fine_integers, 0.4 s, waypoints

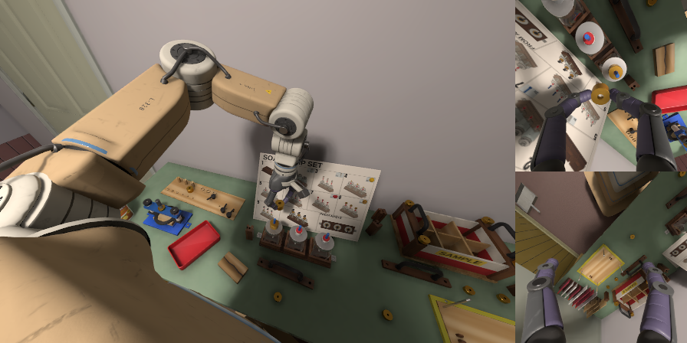R 283 -316 355, 0 0 -100, 50 87 0, 126, tips 0 -74 146, 0 74 147. L 400 200 179, 0 1 -100, -95 30 0, 22, tips 0 19 145, 0 -20 146. Base. Head 38 42. Camera 90 50 623, 59 45 -67, 61 -79 0
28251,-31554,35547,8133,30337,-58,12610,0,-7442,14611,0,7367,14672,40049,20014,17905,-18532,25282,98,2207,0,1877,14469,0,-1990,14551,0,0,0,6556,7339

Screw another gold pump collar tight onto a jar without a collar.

28240,-31597,35544,8131,30336,-59,12610,0,-7436,14613,0,7360,14675,40028,12931,17338,-17874,25844,-16,730,0,-1050,12911,0,2286,11934,-2,-1,1,6558,7341
